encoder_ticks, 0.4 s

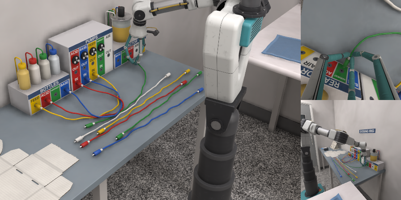R joints 59 62 -77 85 73 -69 -55, 587 -494 816, 10 -2 -99, 18 98 0, 6, tips 0 -9 201, 9 6 201, -5 7 200. Torso joints 428. Base. Camera -275 1092 1795, 37 -75 -55, -89 -46 3
2717,2752,1170,3011,2876,1268,1421,6,0,-9,201,9,6,201,-5,7,200,428,0,0,2048

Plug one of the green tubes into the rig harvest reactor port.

2729,2722,1175,2960,2882,1264,1398,0,0,0,198,-1,0,197,0,0,197,428,0,0,2048
